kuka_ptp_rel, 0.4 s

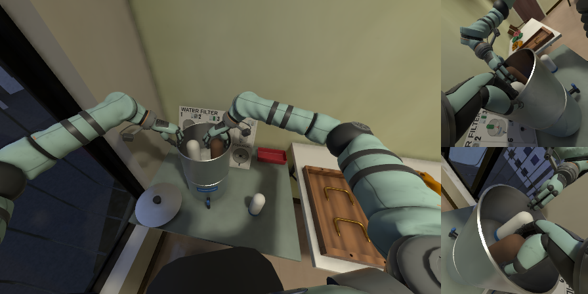R joints 71 45 -61 87 117 -71 -13, 509 -65 299, -1 -2 -100, 15 99 -2, 57, tips 13 4 105, 18 74 105, 3 74 105. L joints 70 49 -58 84 133 -73 -31, 511 86 328, 0 -14 -99, -1 99 -14, 0, tips 13 -35 104, 18 -44 105, 3 -44 105. Torso joints 318. Base. Camera 105 -13 727, 67 -11 -73, -16 -99 1

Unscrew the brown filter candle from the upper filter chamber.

R: PTP_REL {A1 3.77, A2 3.17, A3 -8.41, A4 16.43, A5 -37.71, A6 -0.84, A7 73.31}
R: GRIP(57.2)
R: SET_middle({middle_x 1.0, middle_y -0.2, middle_z 0.0})
L: PTP_REL {A1 0.04, A2 -0.07, A3 -0.01, A4 -0.14, A5 0.04, A6 -0.06, A7 -0.03}
